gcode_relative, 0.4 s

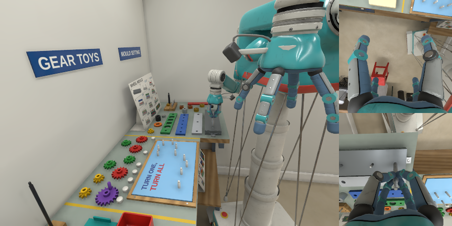R 235 -157 106, 4 0 -100, 88 48 3, 5, tips 0 -8 122, 8 0 122, 0 11 122, -10 0 122. L 310 413 355, 1 0 -100, 60 -80 0, 126, tips 0 73 123, 73 0 123, 0 -73 123, -73 0 123. Base. Camera 511 669 477, -3 -93 -37, -100 6 -7

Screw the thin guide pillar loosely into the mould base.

T1 G91 G1 X-0.6 Y-0.6 Z-0.2 A0.6 B0.6 C-43.3 S0.0
T1 M100 (thumb) 0.0 -0.2 0.1
T1 M100 (index) 0.0 0.0 1.0
T1 M100 (middle) 0.0 0.1 0.1
